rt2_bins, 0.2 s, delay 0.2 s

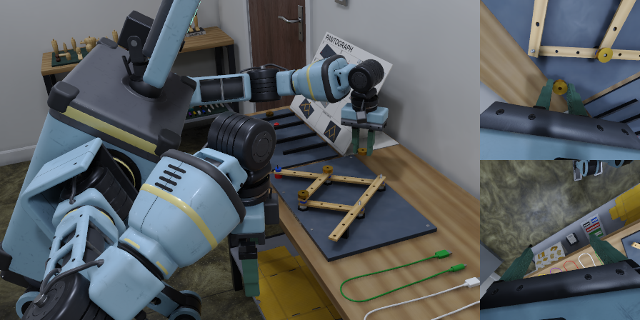R 349 -384 231, 0 -1 -100, 0 100 -1, 110. L 636 225 89, 0 0 -100, -87 49 0, 27. Base. Camera 386 -996 744, -6 88 -48, 100 3 -8

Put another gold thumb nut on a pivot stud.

0 128 128 128 128 128 128 0 137 112 126 127 127 151 255 128 128 128
